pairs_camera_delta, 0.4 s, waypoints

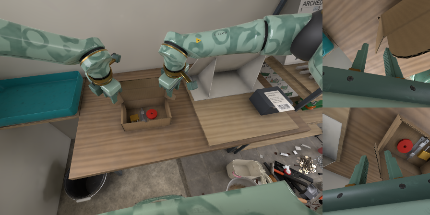R 48 -69 561, 5 42 91, -63 72 -30, 34. L -198 -41 540, -11 44 89, 79 58 -19, 32. Base. Head -9 54. Camera 586, 0 -58 -81

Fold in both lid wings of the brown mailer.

R: position x=-1 y=+8 z=+26 rotation rx=-0.1 ry=+0.0 rz=+0.0 grip=-34 | L: position x=+0 y=+8 z=+25 grip=-32 | base forward=+0 left=+0 turn_left=+0.0
